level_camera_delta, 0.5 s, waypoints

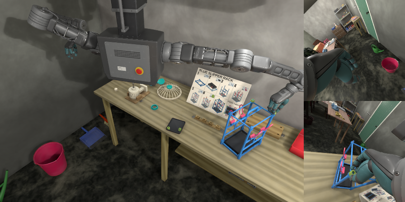R 681 779 842, 0 100 -1, -97 0 -24, 15, tips 14 31 124, 24 61 125, 6 62 126, -10 43 56. L -585 625 1309, -1 100 0, 56 1 83, 26, tips 15 -26 124, 24 -68 126, 6 -67 125, -10 -40 66. Base. Camera 1078, -2 63 78, 100 3 0

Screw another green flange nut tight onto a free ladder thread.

R501498501500383501514t501494500i500507500m500507500r500498509 L500500500500500500501t500501500i500499500m500499500r500500500
